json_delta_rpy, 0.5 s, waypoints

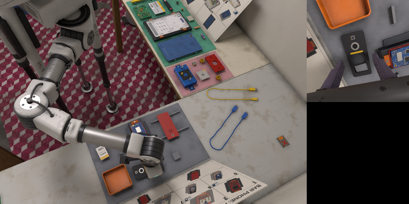R 755 -157 41, 0 1 -100, -87 49 1, 63. Camera 855 -331 910, -27 40 -88, 76 65 6

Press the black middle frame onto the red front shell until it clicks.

{"arm": {"position": {"x": -0.1, "y": 0.0, "z": -14.5}, "rotation": {"roll": -0.4, "pitch": 0.0, "yaw": 0.1}, "grip": 0.54}}
